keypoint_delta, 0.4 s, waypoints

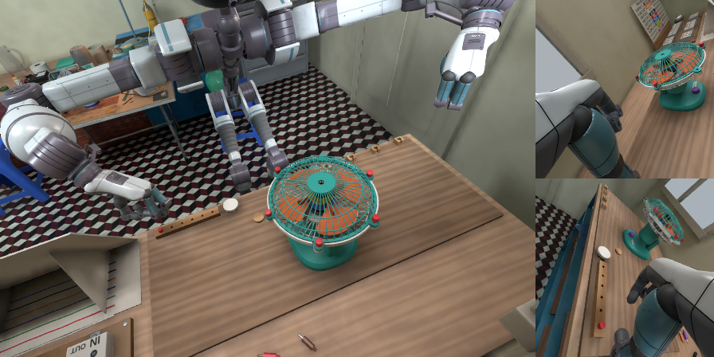R -394 555 403, 3 98 -22, 100 -5 -6, 29, tips 24 23 136, 25 90 136, 9 54 93. L 343 393 513, -7 99 -15, 41 17 90, 44, tips 22 13 152, 30 -52 79, 7 -50 80. Base. Camera 1454, -10 73 67, 99 13 0

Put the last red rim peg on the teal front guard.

R503535494510501512477503506t500511497i501490500m500500500 L500500500498499496502501504t499500500i500500501m500500500 B500500500
